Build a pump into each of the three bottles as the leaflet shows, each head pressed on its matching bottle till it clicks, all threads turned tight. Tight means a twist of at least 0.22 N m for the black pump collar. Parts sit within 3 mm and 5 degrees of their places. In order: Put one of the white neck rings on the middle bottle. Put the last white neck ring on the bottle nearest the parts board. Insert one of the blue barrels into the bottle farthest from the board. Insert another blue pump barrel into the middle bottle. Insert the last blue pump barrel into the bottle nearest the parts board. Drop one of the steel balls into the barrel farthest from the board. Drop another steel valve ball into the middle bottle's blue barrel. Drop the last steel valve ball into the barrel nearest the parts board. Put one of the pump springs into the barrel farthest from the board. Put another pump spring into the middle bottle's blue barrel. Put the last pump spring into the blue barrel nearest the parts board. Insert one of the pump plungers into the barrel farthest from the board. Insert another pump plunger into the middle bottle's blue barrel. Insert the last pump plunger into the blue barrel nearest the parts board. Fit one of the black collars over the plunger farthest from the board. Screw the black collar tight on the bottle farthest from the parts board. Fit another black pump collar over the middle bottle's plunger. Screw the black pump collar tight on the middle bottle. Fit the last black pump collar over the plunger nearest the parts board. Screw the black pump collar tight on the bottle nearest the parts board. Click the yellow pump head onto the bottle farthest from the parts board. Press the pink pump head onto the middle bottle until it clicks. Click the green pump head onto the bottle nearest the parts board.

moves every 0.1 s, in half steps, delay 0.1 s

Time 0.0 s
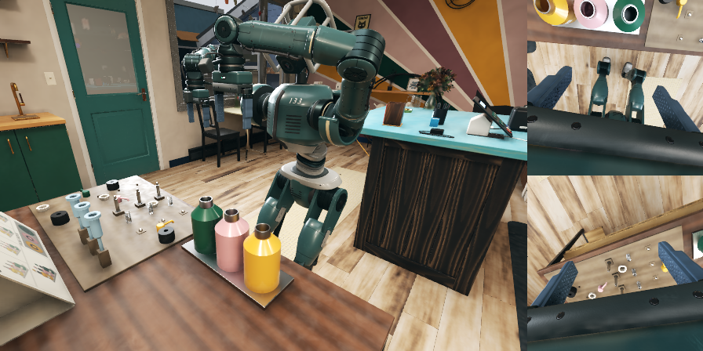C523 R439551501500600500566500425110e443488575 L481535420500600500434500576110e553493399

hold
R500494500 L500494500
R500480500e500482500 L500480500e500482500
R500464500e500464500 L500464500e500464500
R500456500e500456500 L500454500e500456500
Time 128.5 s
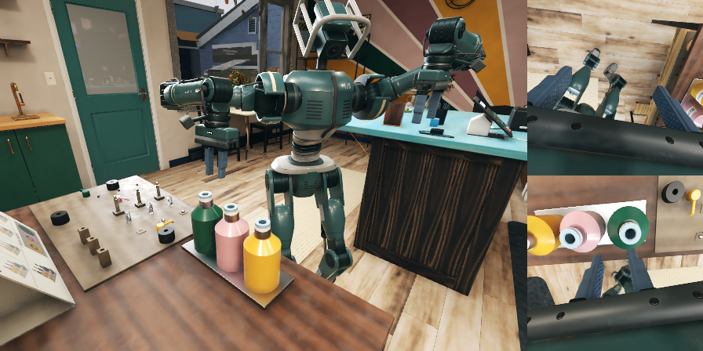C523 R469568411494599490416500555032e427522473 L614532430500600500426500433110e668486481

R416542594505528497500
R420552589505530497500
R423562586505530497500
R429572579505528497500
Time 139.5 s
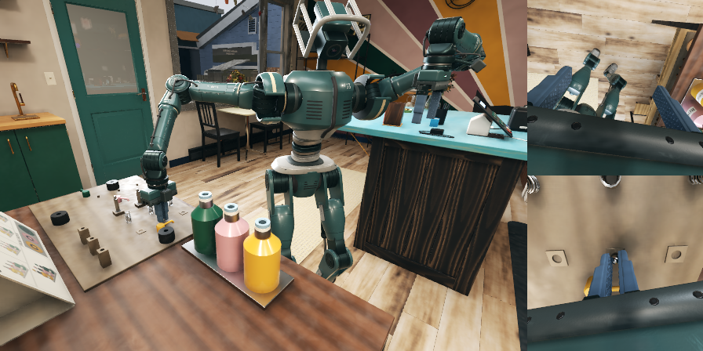C523 R418623441500600500547500588010e425519497 L614532430500600500426500433110e668486481

R535418481500480500500e505488533
R550406471500472500500
R559406463501472498500
R566412459502472499500
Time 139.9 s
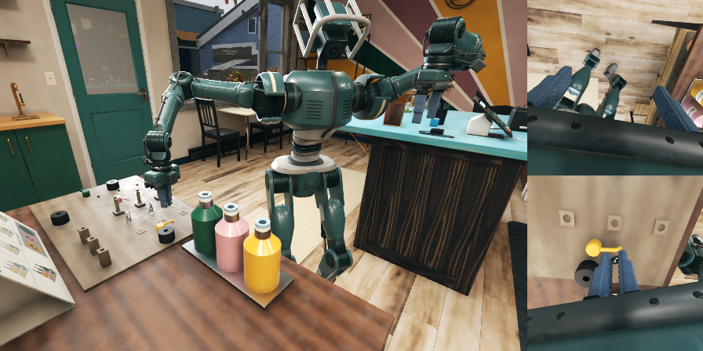C523 R425605436499600499533501594010e426516504 L614532430500600500426500433110e668486481

R573416457502470499500
R576420456501470498500e495512474
R579426452501472498500e493518458
R584432450501472498500e495520440
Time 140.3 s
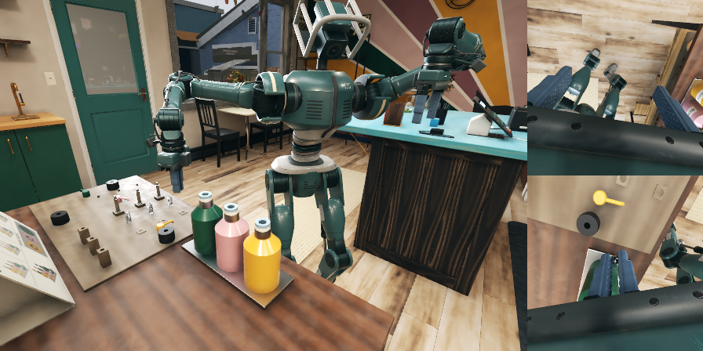C523 R440587427500600500512500599010e426516501 L614532430500600500426500433110e668486481

R589438447500470500500
R589454447500472500500
R588474449501474498500
R574496455501478498500
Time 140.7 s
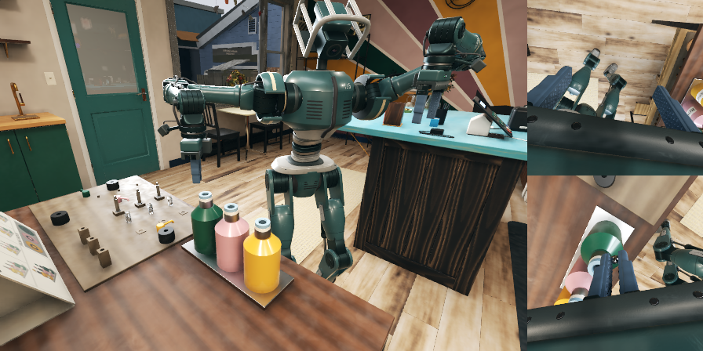C523 R459575416499600500491500600010e425520486 L614532430500600500426500433110e668486481

R553512468500484500500
R530516482500490500500
hold
R502502499
